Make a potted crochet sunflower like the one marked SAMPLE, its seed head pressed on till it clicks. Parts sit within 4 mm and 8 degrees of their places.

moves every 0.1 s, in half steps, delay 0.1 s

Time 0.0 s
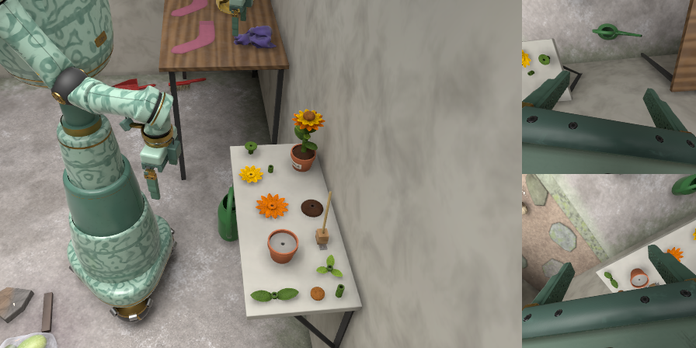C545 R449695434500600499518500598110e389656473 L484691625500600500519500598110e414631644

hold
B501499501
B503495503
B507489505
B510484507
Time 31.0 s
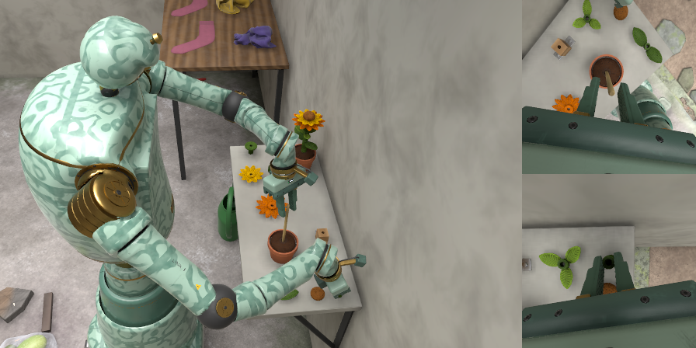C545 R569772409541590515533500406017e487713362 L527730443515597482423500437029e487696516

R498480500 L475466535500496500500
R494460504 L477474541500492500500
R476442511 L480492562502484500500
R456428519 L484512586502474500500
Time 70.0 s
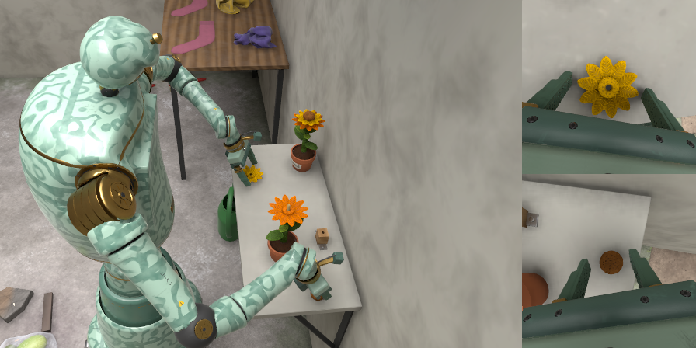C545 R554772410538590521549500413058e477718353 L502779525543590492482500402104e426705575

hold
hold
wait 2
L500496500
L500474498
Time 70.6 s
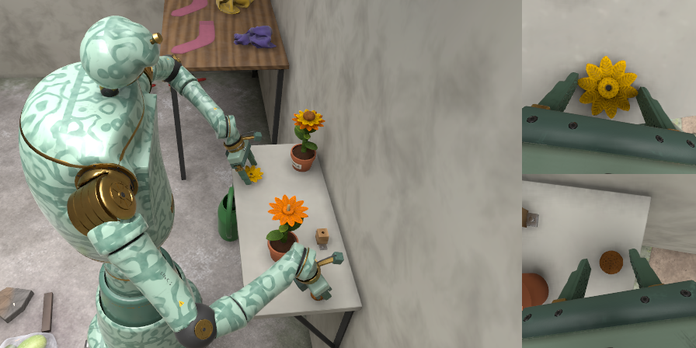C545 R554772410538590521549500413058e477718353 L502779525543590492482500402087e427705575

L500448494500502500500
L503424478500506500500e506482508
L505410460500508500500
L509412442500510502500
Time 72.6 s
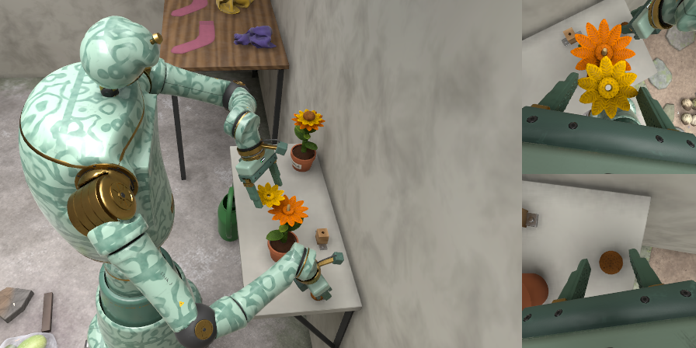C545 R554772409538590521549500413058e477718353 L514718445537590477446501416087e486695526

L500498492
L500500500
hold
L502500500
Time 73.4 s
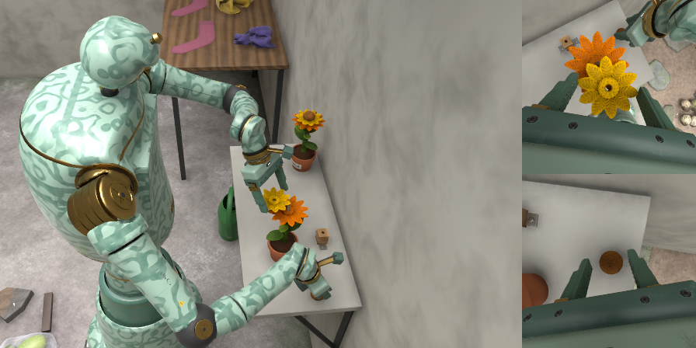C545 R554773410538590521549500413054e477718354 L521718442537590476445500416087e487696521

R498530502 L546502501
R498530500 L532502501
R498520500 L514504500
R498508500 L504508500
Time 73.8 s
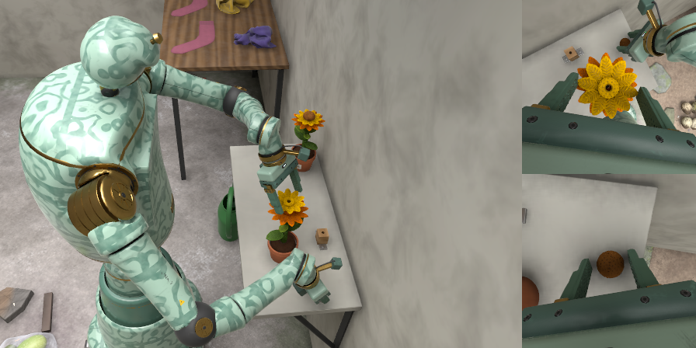C545 R554779410538590521549500413054e476720355 L528719442537590476445500416087e487696520

L500510500
R500500500500500500475 L498514500
L498520500e492520498
L498524500e490522498
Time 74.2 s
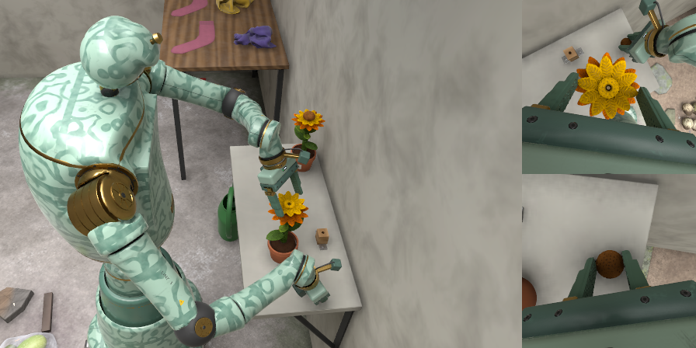C545 R554779410538590521549500413039e476720355 L528722442537590476445500416087e486698520

L500516500e494514500
R500494500 L498508500500500500513
R498476500 L498502500
R498450500 L500498500
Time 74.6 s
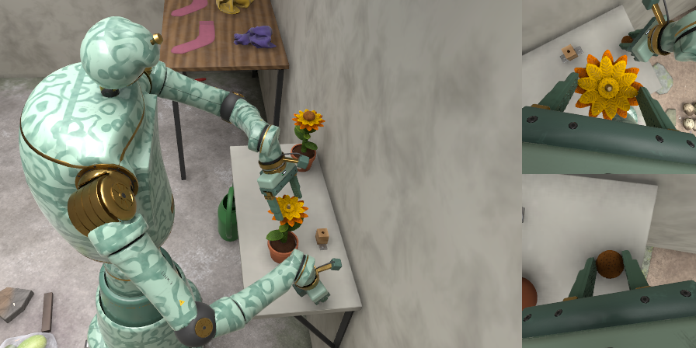C545 R554777410538590522549500413039e476720355 L528725442537590476445500416100e485701519

R498424502e508482486 L498482502
R494402506e512476486 L496468504
R490396510 L485472522
R488394514 L475482543
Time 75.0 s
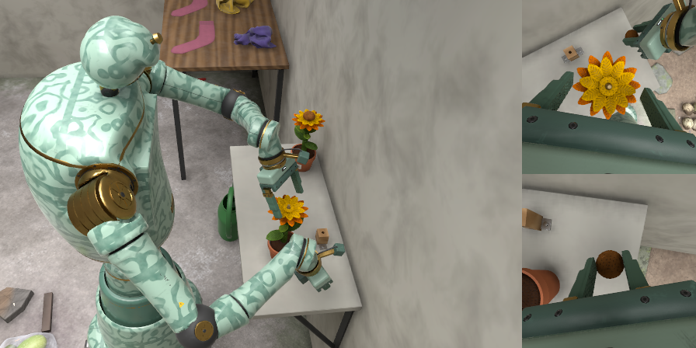C545 R553758411539590521549500413039e478715351 L527720444537590476445500416100e485698522

R482396520 L462500567
R475400523 L452520583
R469400531 L450536589e448532585
R465404535 L452544587e438538580
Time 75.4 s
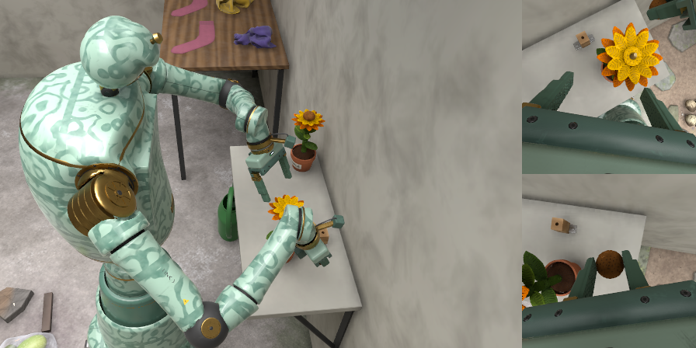C545 R548735416539590521549499413039e484707350 L518724461537590476445500416100e478702539

R459414541500500502500 L458554581
R451420549 L466564577
R443432559 L478568563
R436446564 L493570544
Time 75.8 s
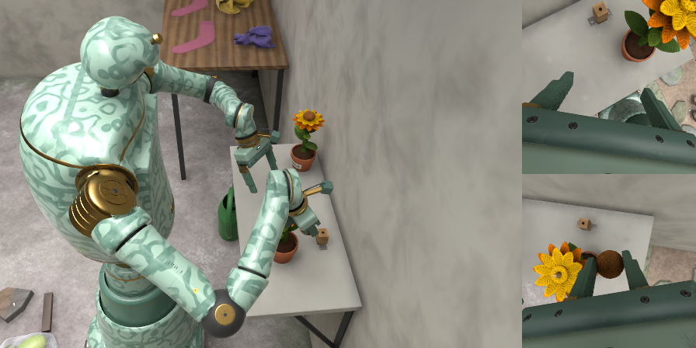C545 R537718427539590521549500413039e492698353 L511737477537590475445500417100e462710554

R430470568 L510562520
R432496566 L518544500
R447514553e513508540 L512522494
R461522537
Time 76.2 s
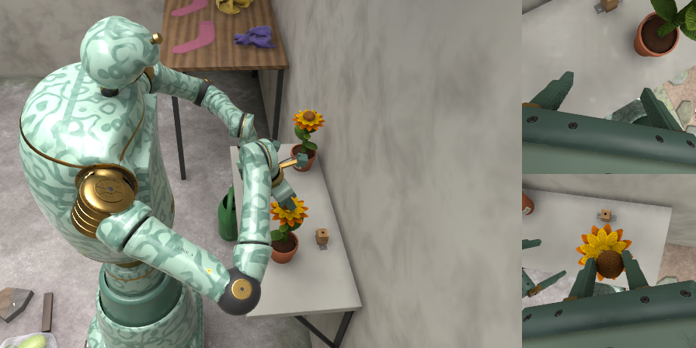C545 R524716440538590521549500413039e498694362 L513747479536590476445500416100e457714554

R478516519 L498500500
hold
R498500502
hold
R502500500
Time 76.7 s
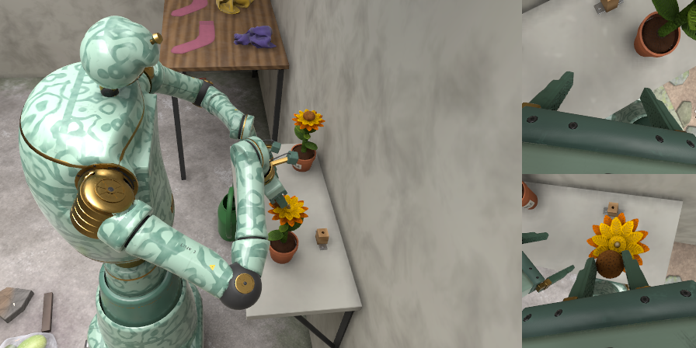C545 R521718443538590521549500413039e498696365 L513747479536590476445500416100e457714554

R516500498
R530502499
R536504499
R534504499
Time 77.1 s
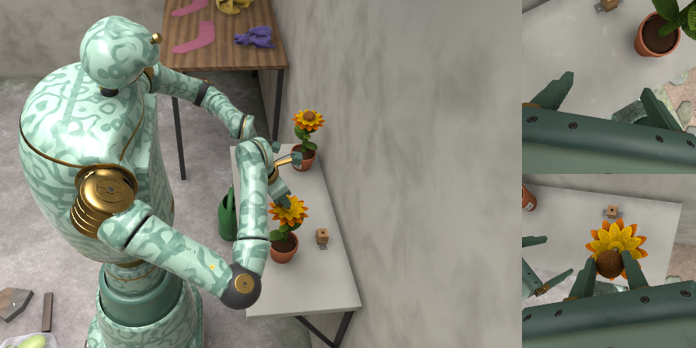C545 R525718443538590521549500413039e498697365 L513747479537590476445500416100e457714554

R518506500
R504508500
R500510500
R500512500
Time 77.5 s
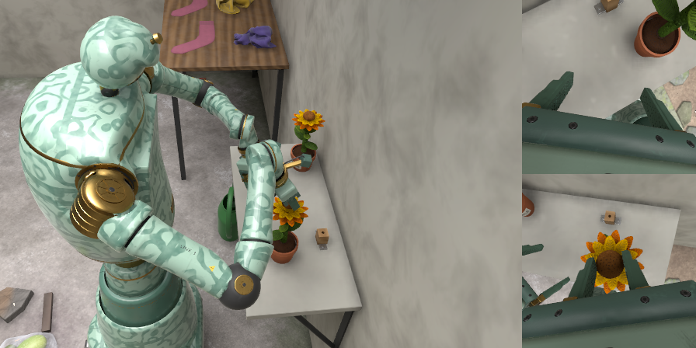C545 R529720443538590521549500413039e497699365 L513747479537590476445500416100e457714554

R498514500
R498516500
R500514500
R498512500
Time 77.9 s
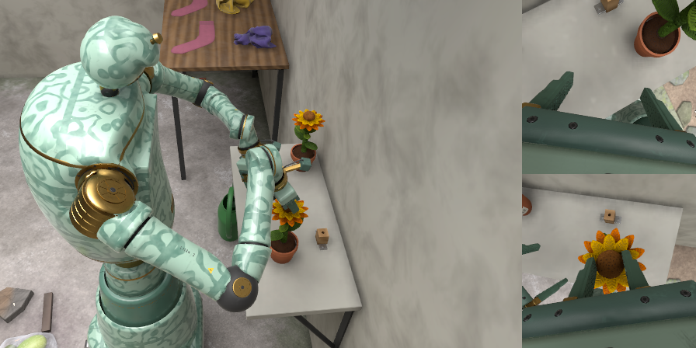C545 R530723443538590521549500413039e496701365 L513747479537590476445500416100e457714554

R498514500
hold
hold
R500504498
R500500498500500502513
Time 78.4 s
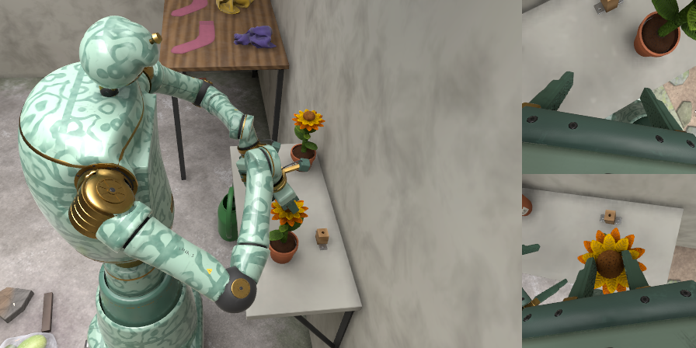C545 R529723443539590522549500413039e496701365 L513747479537590476445500416100e457714554

R502498500
R500498500
hold
R498494500
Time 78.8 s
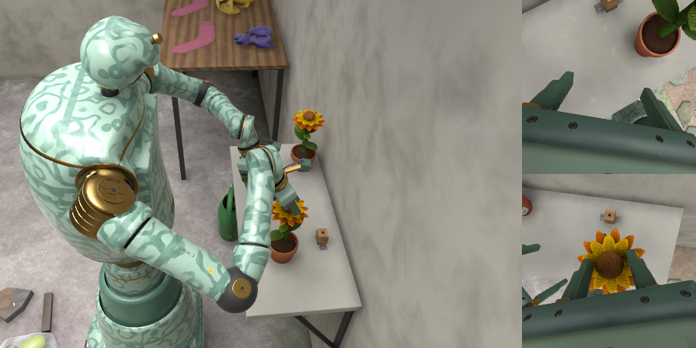C545 R530723443538590522549500413052e496700365 L513747479537590476445500416100e457714554

R498476500e508488504
R496454498e514472504
R486444492
R472444483
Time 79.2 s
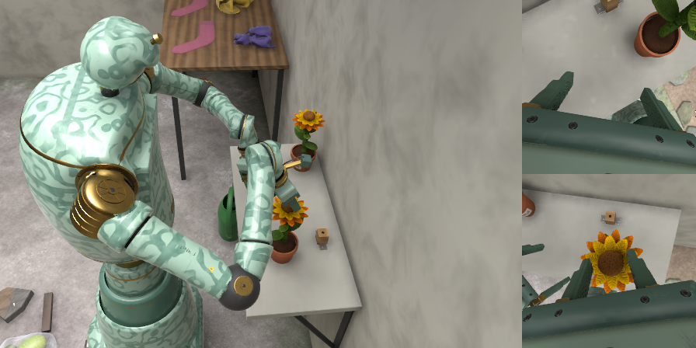C545 R529716442538590522549500413052e499695365 L513747479537590476445500416100e457714554

R455452475
R443456469
R445464469
R457472475
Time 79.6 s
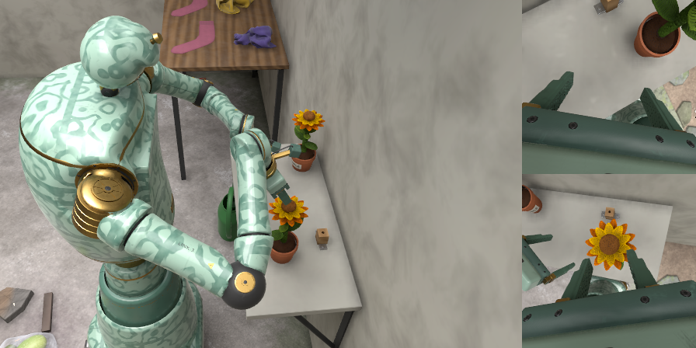C545 R519706437539589522549500413052e500684358 L513747479537590476445500416100e457714554

R476484485
hold
R498500500
R498500500
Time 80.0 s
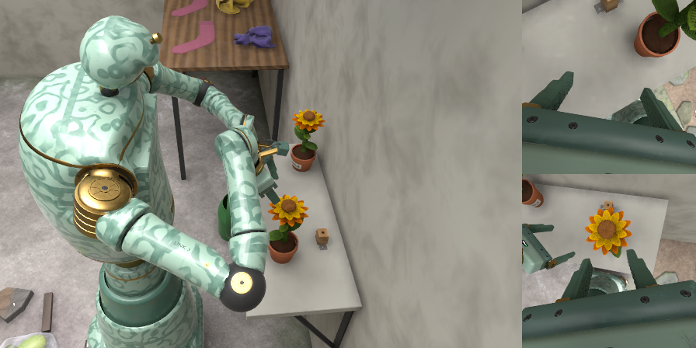C545 R514703434538590522549500413052e500681356 L513747479537590476445500416100e457714554

hold
hold
hold
hold
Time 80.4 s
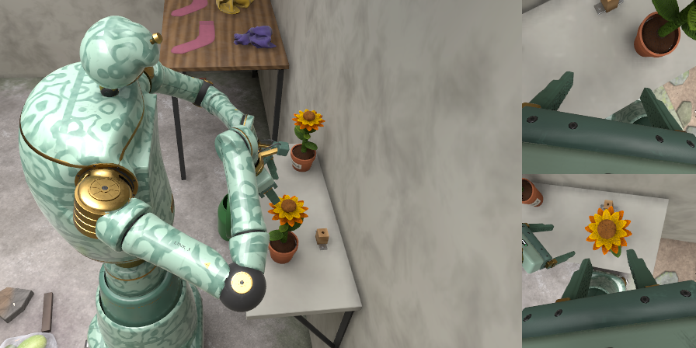C545 R514703434538590522549500413052e500681356 L513747479537590476445500416100e457714554

hold
hold
hold
hold
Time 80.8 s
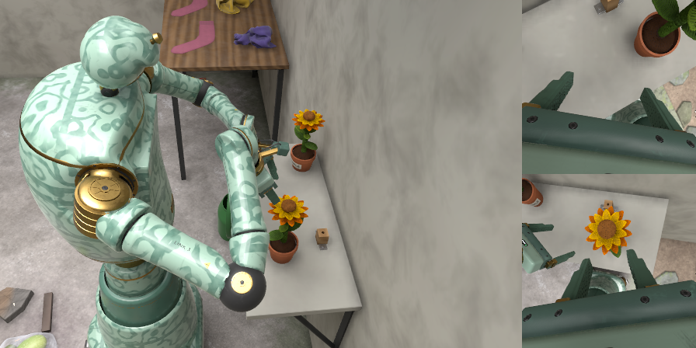C545 R514703434538590522549500413052e500681356 L513747479537590476445500416100e457714554

done
